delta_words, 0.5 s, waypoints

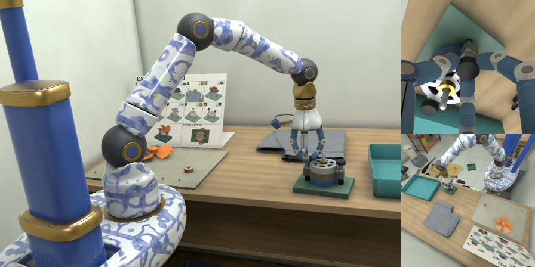R 263 499 1178, 1 100 -2, 35 2 94, 21, tips 0 -19 146, 16 9 146, -16 8 146. Base. Camera 595, -3 32 95, 99 10 0

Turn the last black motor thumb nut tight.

R up 1 away 1 cw 15 open 3t500498500i501501500m499501500 B500500500
